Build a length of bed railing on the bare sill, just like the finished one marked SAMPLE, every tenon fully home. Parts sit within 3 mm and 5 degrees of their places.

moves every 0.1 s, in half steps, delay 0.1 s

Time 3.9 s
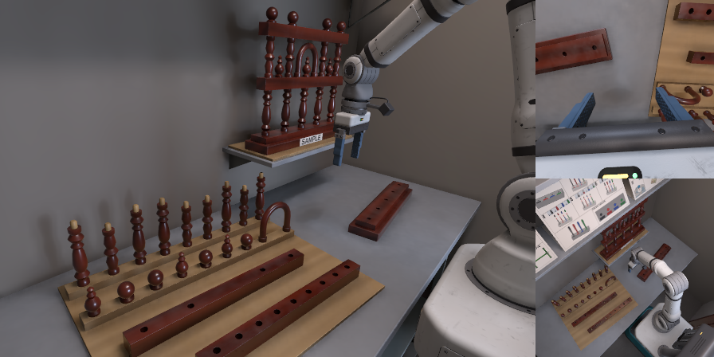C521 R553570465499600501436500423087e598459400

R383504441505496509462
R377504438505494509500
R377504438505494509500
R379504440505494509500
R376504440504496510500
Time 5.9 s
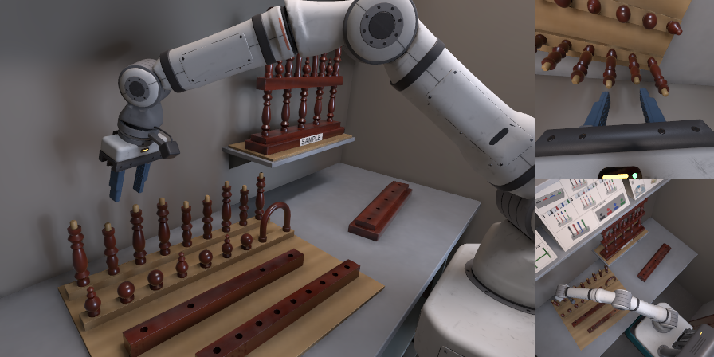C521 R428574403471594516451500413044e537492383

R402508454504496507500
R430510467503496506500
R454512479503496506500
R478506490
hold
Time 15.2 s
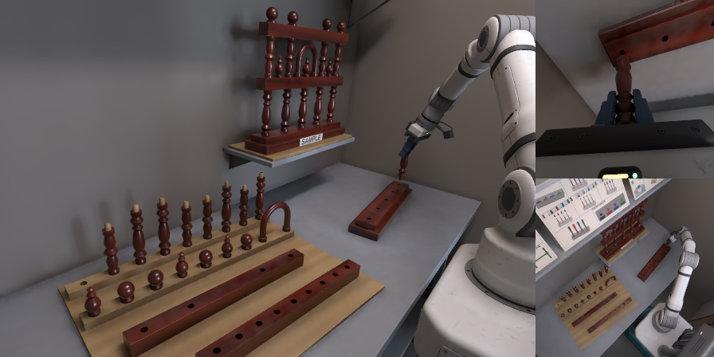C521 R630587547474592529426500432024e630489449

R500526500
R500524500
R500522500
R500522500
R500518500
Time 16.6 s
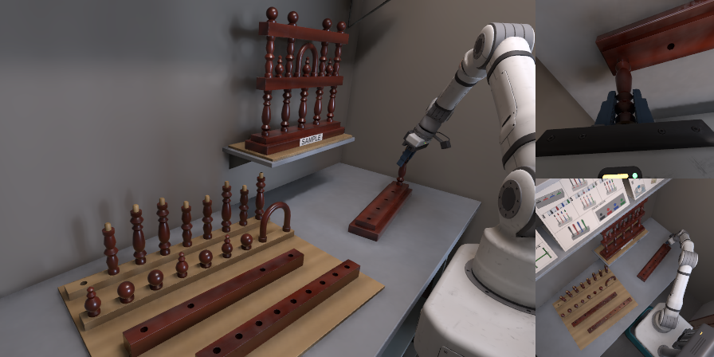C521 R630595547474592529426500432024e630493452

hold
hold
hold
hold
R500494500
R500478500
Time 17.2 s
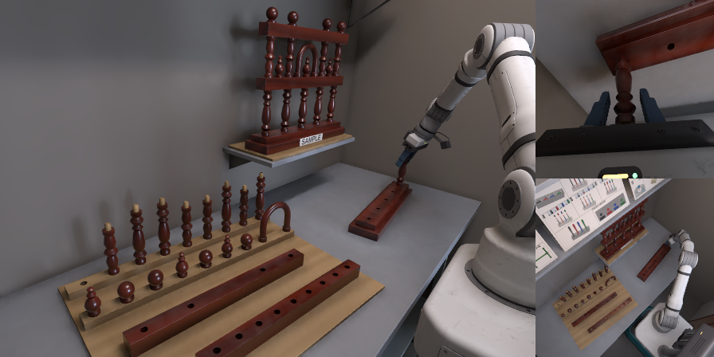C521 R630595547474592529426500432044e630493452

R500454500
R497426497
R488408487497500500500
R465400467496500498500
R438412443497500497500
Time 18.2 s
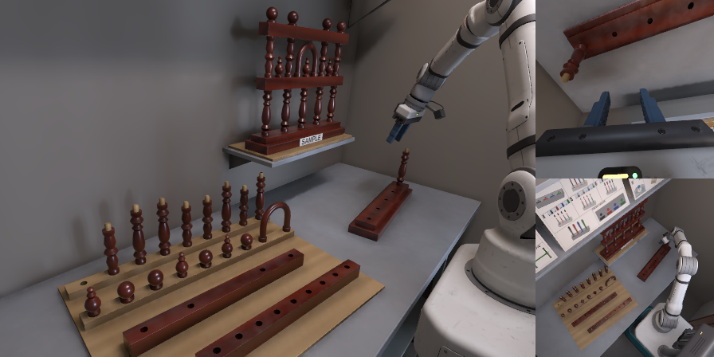C521 R608569527477594526426500433044e618471430

R394506409496500498500
R393508411496500498500
R391506412497498497500
R390504413496498498500
R391506415495500497500
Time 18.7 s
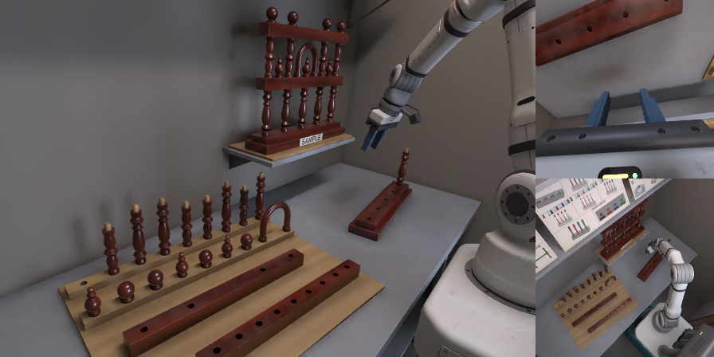C521 R580571504479595524426501433044e607462415

R390506416
R388506418496500498500
R387506419496500498500
R387506419496500498500
R385506420496498498500
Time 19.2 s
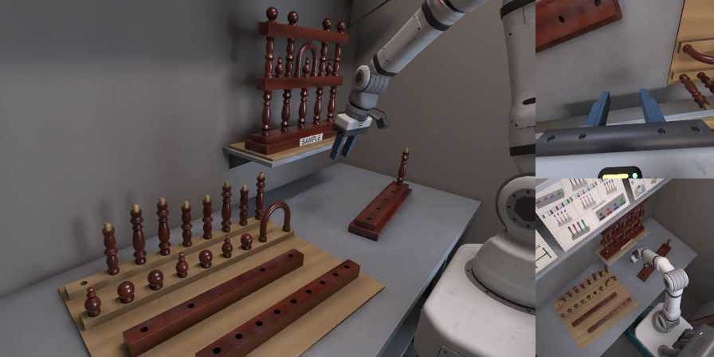C521 R552573483482596521426501433044e598460405

R384506422496498498500
R384506424496500498500
R382506426496500498500
R382506426496500498500
R381504427496500498500
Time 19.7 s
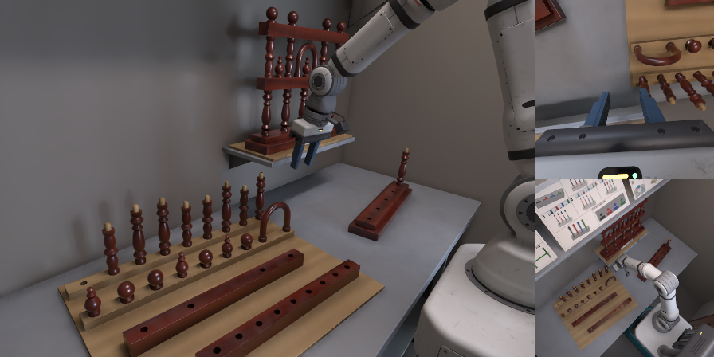C521 R522574462484597518426501433044e586462400

R379504428496500498500
R378506430496498498500
R379506431496498498500
R378506433496500498500
R376506434496500498500
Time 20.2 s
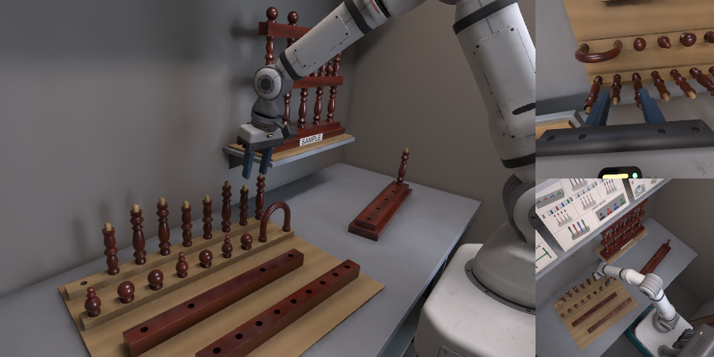C521 R491576444487598515426501432044e569468398

R376506434496500498500
R376506437
R377506438497500500500
R376506440496500498500
R378506443
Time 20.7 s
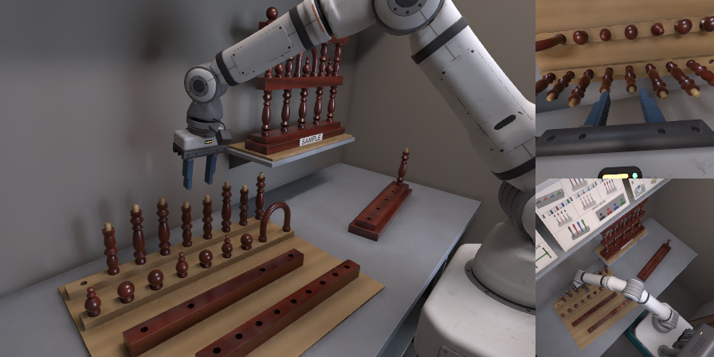C521 R460577427489599513426500433044e548482394

R388508447497498500500
R409510456497498500500
R437512468
R461512481
R482506492500500500500
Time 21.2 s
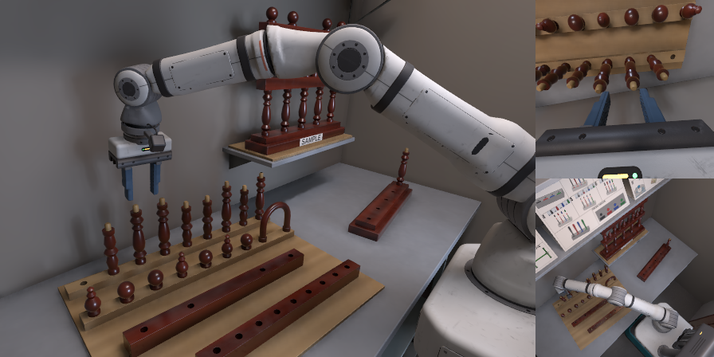C521 R434580415491599510426500432044e529505390

hold
hold
hold
hold
R501514499
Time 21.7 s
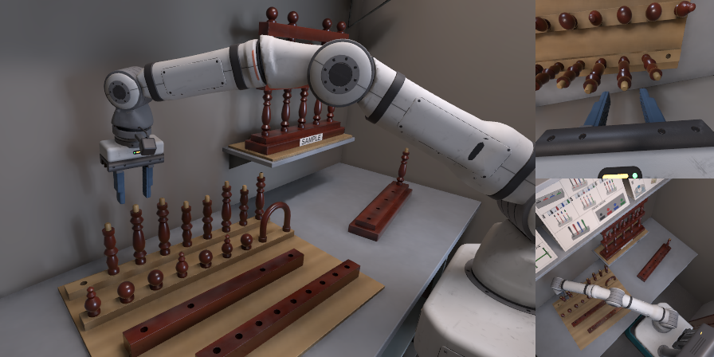C521 R432580414491599510426500432044e527509390

R501530499
R501548499
R501560499
R500564500
R500560500
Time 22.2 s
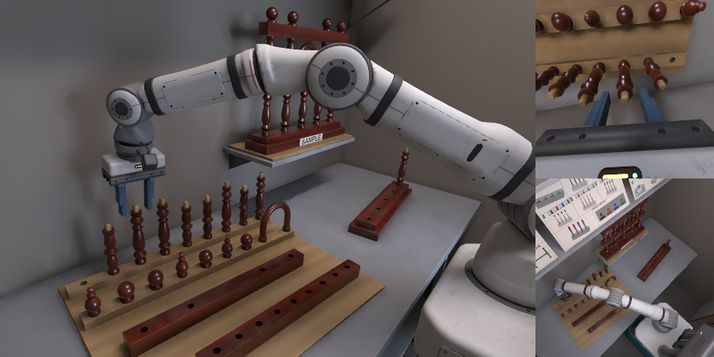C521 R432589414491599510426500432044e526511390

R500546500
R500534500
R500516500
hold
hold
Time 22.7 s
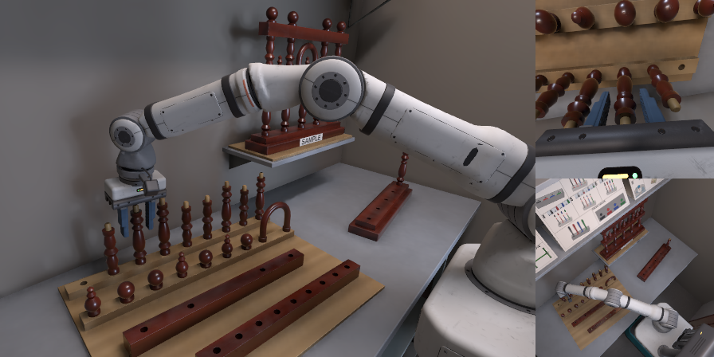C521 R432600414491599510426500432044e525515390

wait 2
R500500500500500500460
R501500499500500500460
R501500499500500500460
R500498500500500500460
R500498500500500500467
hold
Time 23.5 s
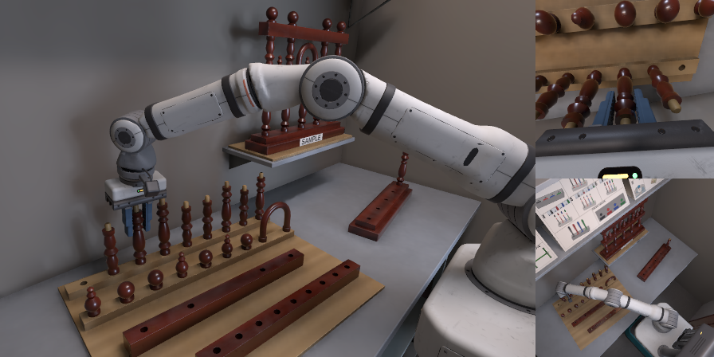C521 R432600414491599510426500432025e525515390

hold
hold
R500490500
R500472500
R500466500
R500478500
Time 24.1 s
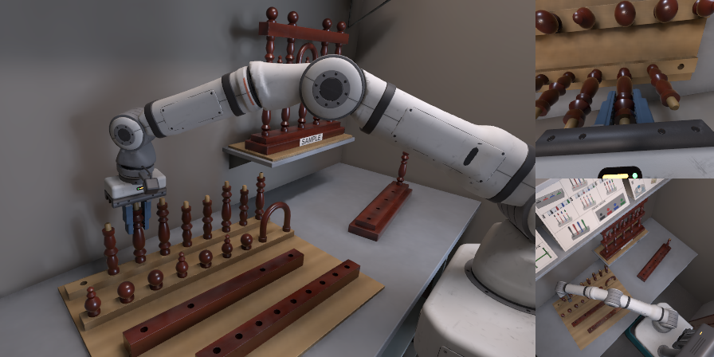C521 R432598414491599510426500432024e525514390

hold
hold
hold
R501478499
R500456500
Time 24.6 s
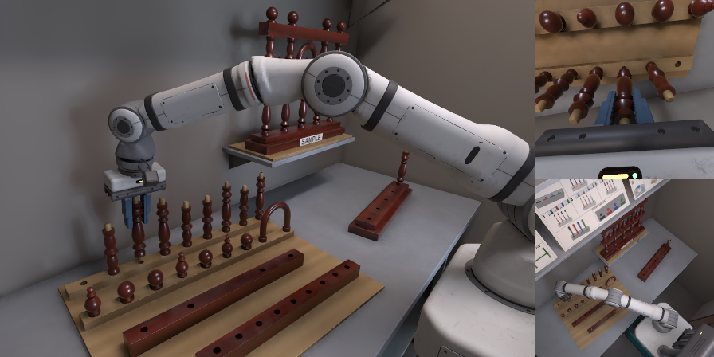C521 R432596414491599510426500432024e525513390

R500422500
R503400500
R503378500
R511370503
R535380515
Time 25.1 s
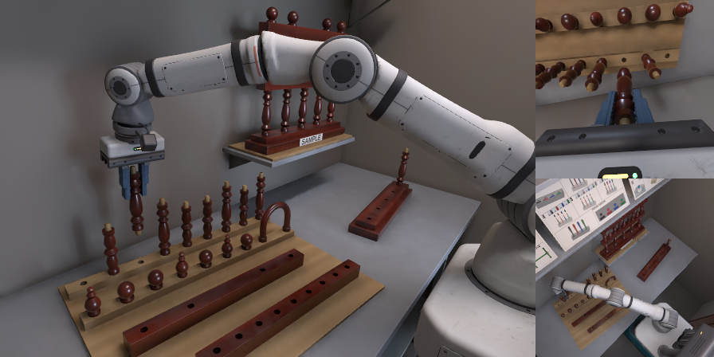C521 R432575414490599510426500432024e528507390

R568402528
R600442542
R619480549
R625508552
R626516553
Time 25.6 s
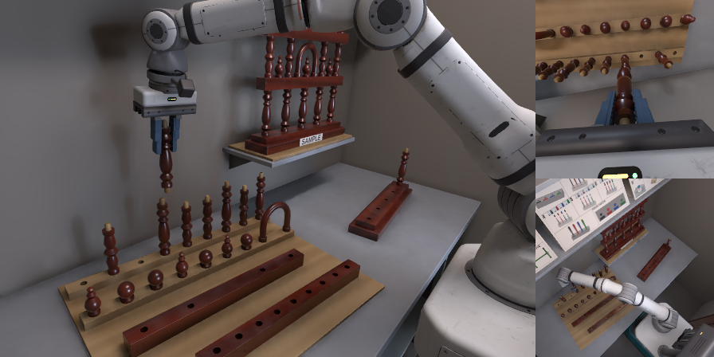C521 R450555421490599510426500432024e545484392

R625518555
R626518556
R624518558
R623518559
R620518562
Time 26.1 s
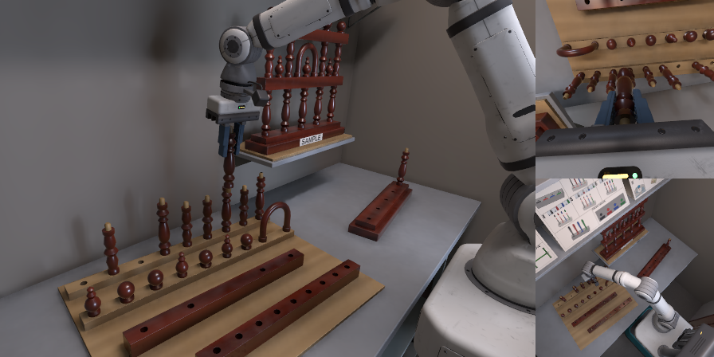C521 R483560436490599510426500432024e568468394

R620520562
R620520564
R618518566
R617518567
R617518570
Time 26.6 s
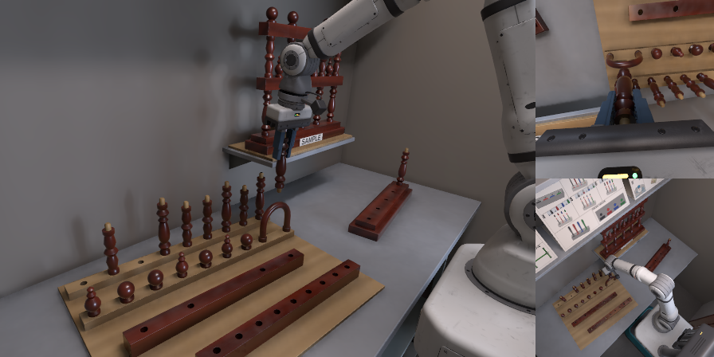C521 R514565452490599510426500432024e584461397

R617520570
R615518571
R615518574
R614518575
R611520578
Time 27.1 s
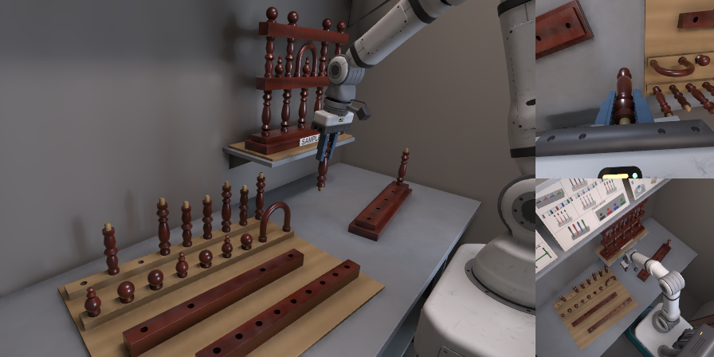C521 R544570470490599510426499432024e595459401

R612520580
R610518581
R610518584
R607518584
R609520585
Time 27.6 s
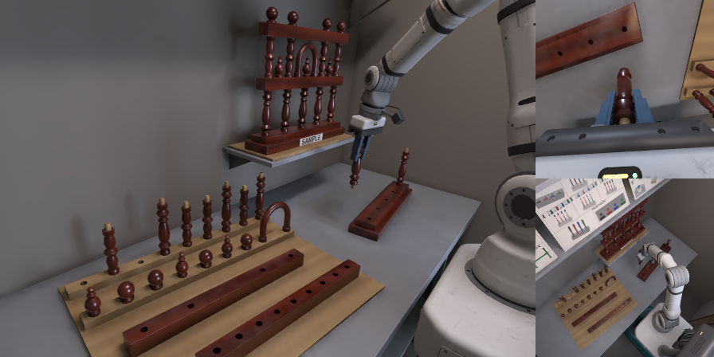C521 R572575490490599510426499432024e602462412

R607518586
R606518588
R604518589
R603520588
R595520581
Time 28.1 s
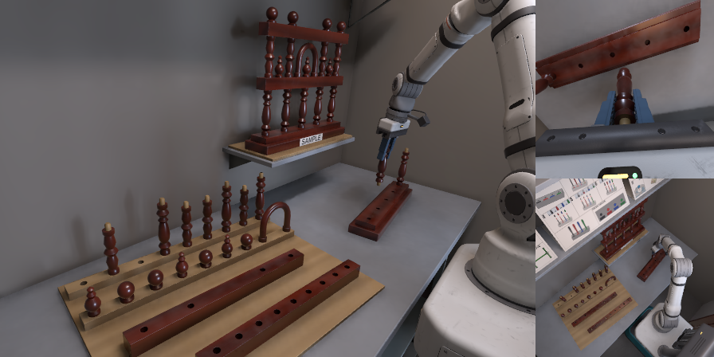C521 R600580511490599510426499432024e611470428

R581520572
R558518553
R538518533
R516510515
hold
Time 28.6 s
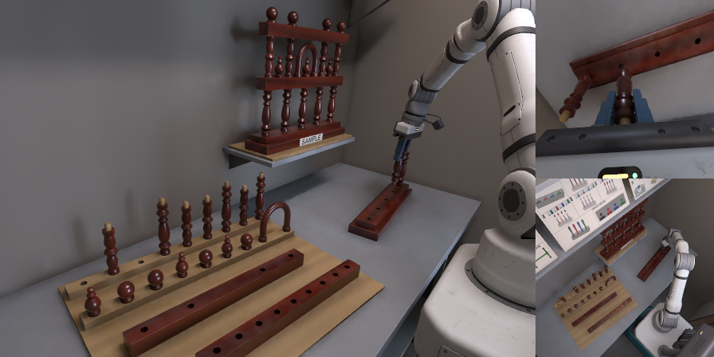C521 R618585527490599510426499432024e619479441

hold
R500500500
R500502500
R500508500
R497514500
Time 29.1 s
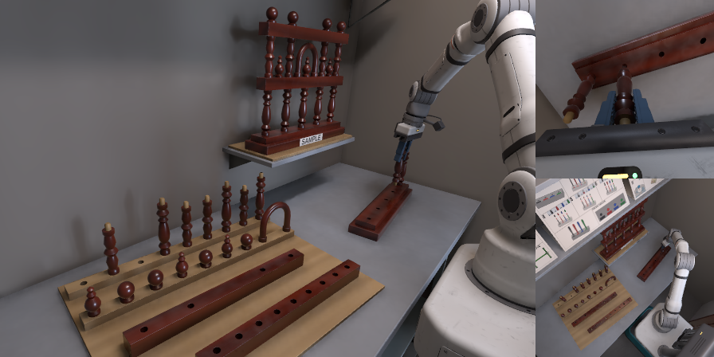C521 R619585528491599510426500432024e619480441

R497518500
R499520499
R500522500
R500524500
R500524500
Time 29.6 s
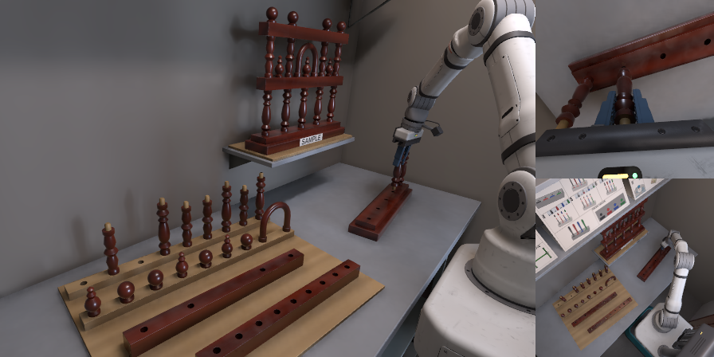C521 R618590527491599510426500432024e619482443

R500520500
R500518500
R500518500
R500512500
hold
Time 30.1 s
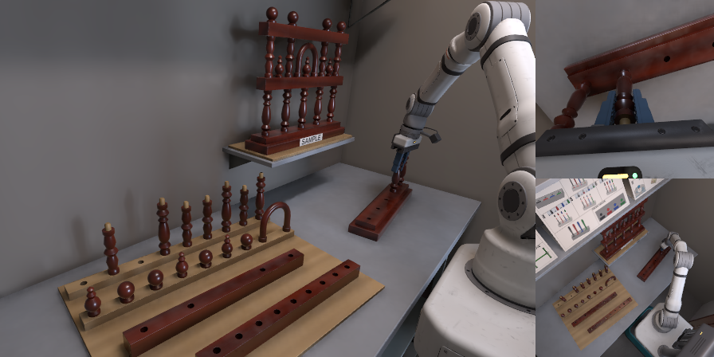C521 R618595528491599510426500432024e619484445

hold
R500500500
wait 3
R500500500500500500520
hold
hold
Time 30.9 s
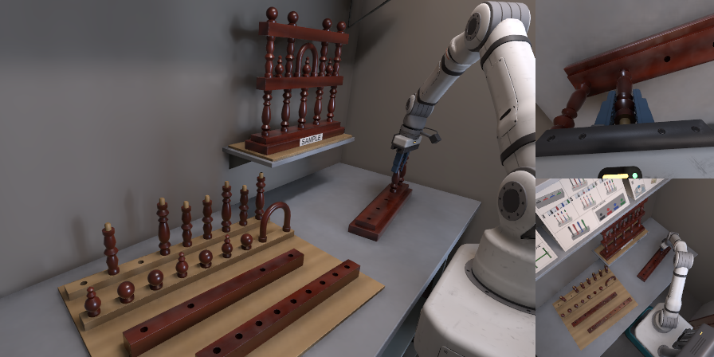C521 R618595528491599510426500432028e619484445

hold
hold
hold
R500494500
R500480500
R501458499
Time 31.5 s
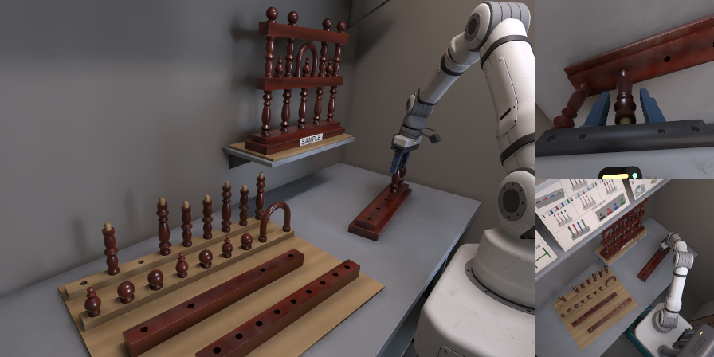C521 R618595528491599510426500432044e619484445

R500430497
R491408490
R467398473499500499500
R442410450
R419442431497500497500
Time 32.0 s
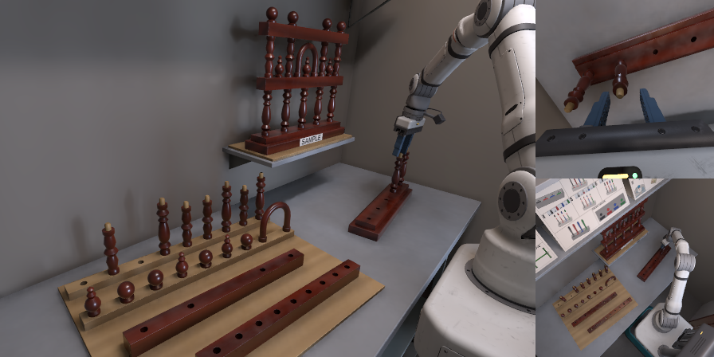C521 R616577525491599510426500432044e618476437

R404476417
R396498414496500498500
R394506412
R394508415497500500500
R393506416497500500500
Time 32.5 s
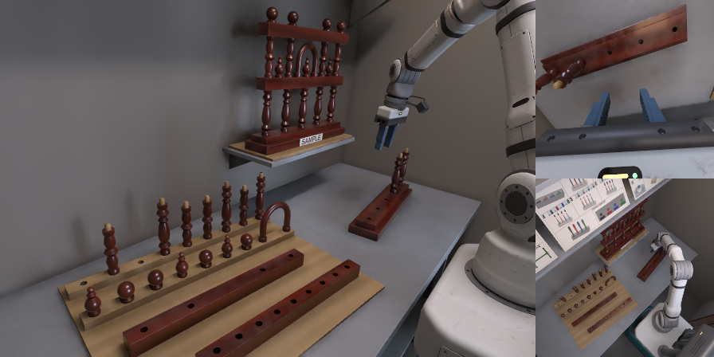C521 R592570505493599508426500433044e608465420

R391506418
R390508419497500500500
R388508420496500498500
R388508423
R385506426497500500500
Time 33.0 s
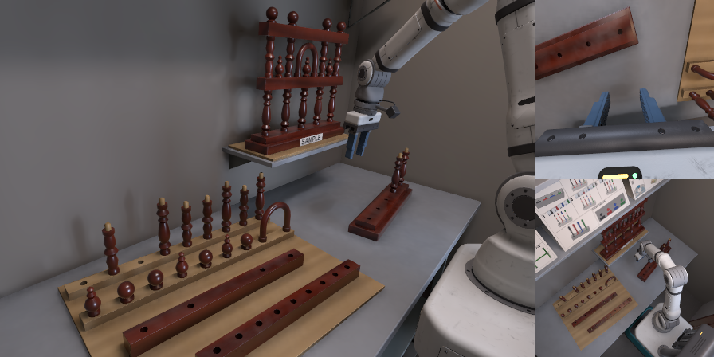C521 R564572484495600506426500433044e599462410

R385506426497500500500
R382506429
R382508431497500500500
R382508431497500500500
R380508433497500500500
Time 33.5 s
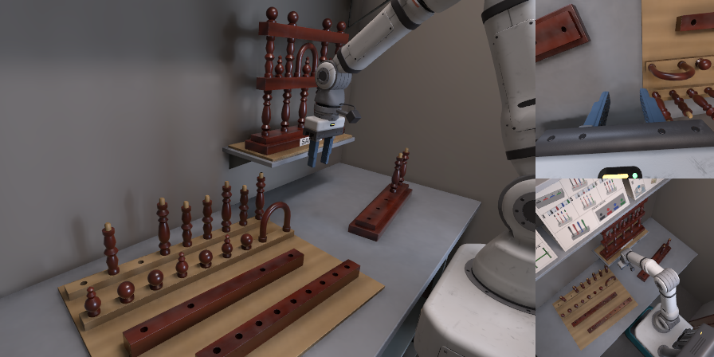C521 R534574465496600505426501433044e588462404

R377506435497500500500
R376506437497498500500
R377508438497498500500
R376508440497500500500
R376506442497500500500
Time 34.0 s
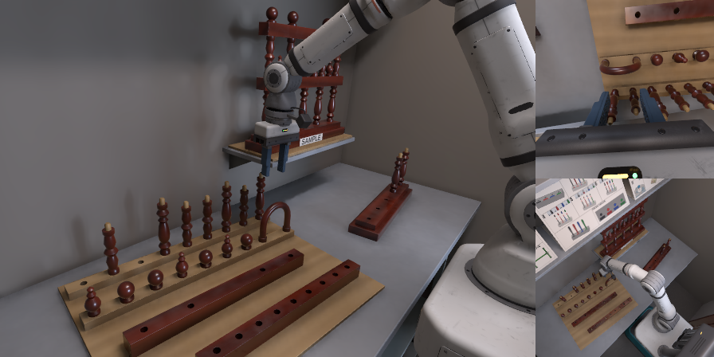C521 R503575448498600503426501432044e571468402

R374506444497500500500
R374508447497500500500
R374508447497500500500
R372508448497500500500
R378506451499500499500
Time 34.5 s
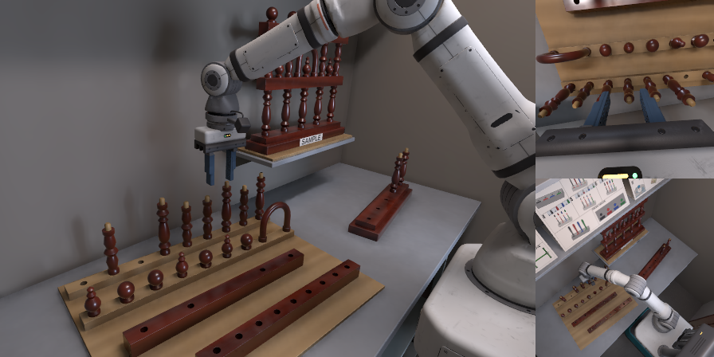C521 R471577434499600502426500433044e551482400

R388508456
R407512465499500501500
R436514477499500501500
R464512487
R483506493
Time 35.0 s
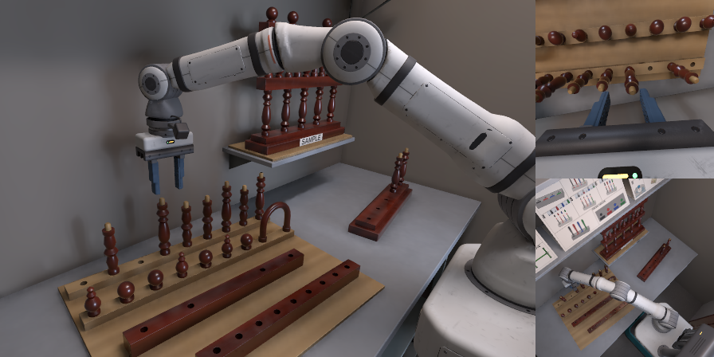C521 R445580424500600500426501433044e533502397

hold
R500500500
hold
R500506500
R500518500
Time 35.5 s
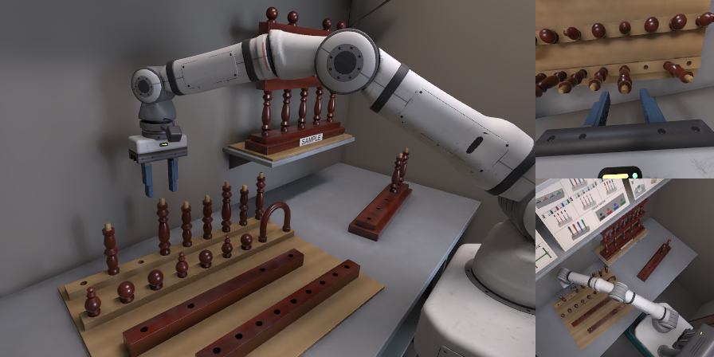C521 R443581423500600500426500433044e531505397

R500536500
R500552500
R500560500
R501562501
R501556501
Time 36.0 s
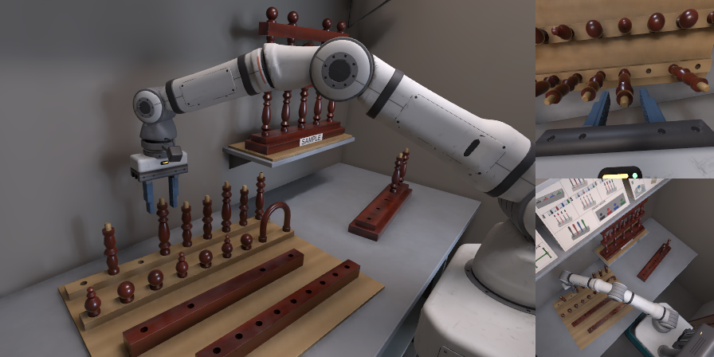C521 R443592423500600500426500433044e530508398

R500542500
R501528499
R501512499
hold
hold
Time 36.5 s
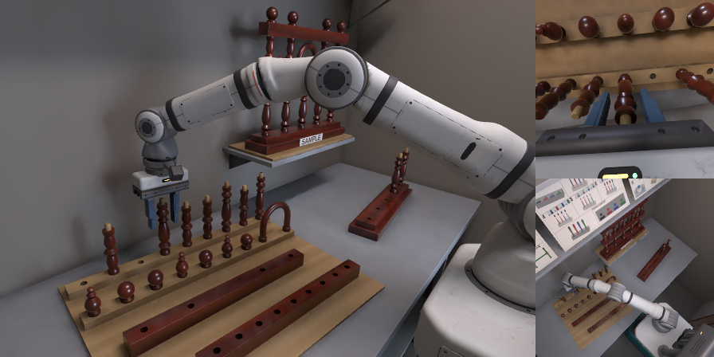C521 R444600423500600500426500433044e528511398

hold
R500500500500500500460
R500500500500500500460
R500500500500500500460
hold
R500498500500500500465
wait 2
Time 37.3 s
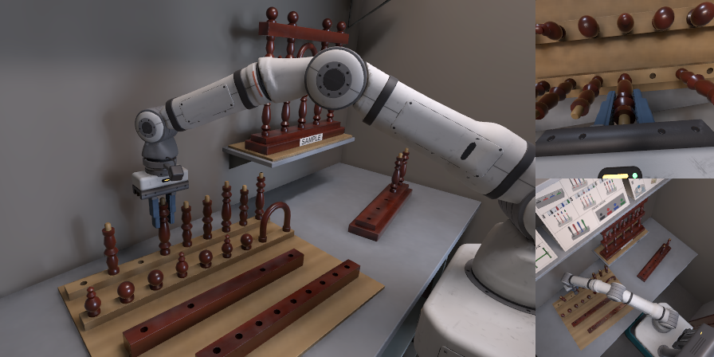C521 R443600423500600500426500433025e528511398

R500486500
R500468500
R501468499
R501484499
hold
